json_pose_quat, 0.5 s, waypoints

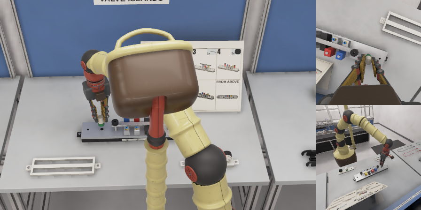R 585 352 107, -1 -1 -100, -31 95 0, 21. Base. Camera -616 262 1386, 69 -8 -72, -10 -99 1
{"arm": {"position": [0.585, 0.352, 0.107], "rotation": [0.003, 0.156, -0.988, 0.003], "gripper": 0.021}, "base": [0.000, 0.000, 0.000]}

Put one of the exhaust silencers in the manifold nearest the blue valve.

{"arm": {"position": [0.583, 0.352, 0.095], "rotation": [0.001, 0.159, -0.987, -0.001], "gripper": 0.014}}
